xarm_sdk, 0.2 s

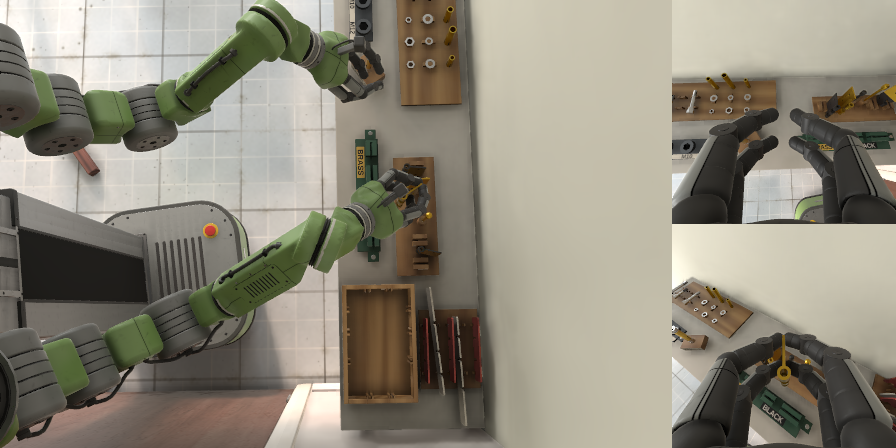R 657 25 217, 69 34 -64, 44 -90 1, 0, tips 18 -6 145, 18 6 145, -18 6 146, -18 -6 146. L 614 246 203, 66 -12 -74, -18 -98 0, 12, tips 18 14 147, 18 -14 146, -18 -14 146, -18 14 146. Camera 495 -158 1261, 2 14 -99, 99 -14 0
right.set_servo_cartesian([657.3, 24.7, 216.7, 179.5, -50.3, 26.6])
right.set_gripper_position(0)
right.move_thumb(18.4, -5.9, 145.2)
right.move_index(18.4, 6.2, 145.1)
right.move_middle(-18.4, 6.0, 145.7)
right.move_ring(-18.4, -6.1, 145.6)
left.set_servo_cartesian([614.1, 245.8, 203.1, -179.8, -42.0, -10.3])
left.set_gripper_position(78)
left.move_thumb(18.4, 13.6, 146.8)
left.move_index(18.4, -14.0, 146.5)
left.move_middle(-18.4, -14.0, 146.5)
left.move_ring(-18.4, 14.0, 146.5)

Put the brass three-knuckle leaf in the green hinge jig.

right.set_servo_cartesian([650.0, 49.6, 217.0, 179.8, -50.4, 35.8])
right.move_thumb(18.4, 21.6, 127.2)
right.move_index(18.4, -32.4, 116.5)
right.move_middle(-18.4, -33.5, 114.8)
right.move_ring(-18.4, 32.8, 115.7)
left.set_servo_cartesian([614.0, 245.8, 203.1, -179.8, -42.0, -10.3])
left.set_gripper_position(81)
left.move_thumb(18.4, 13.9, 146.9)
left.move_index(18.4, -14.3, 146.6)
left.move_middle(-18.4, -14.3, 146.6)
left.move_ring(-18.4, 14.3, 146.6)
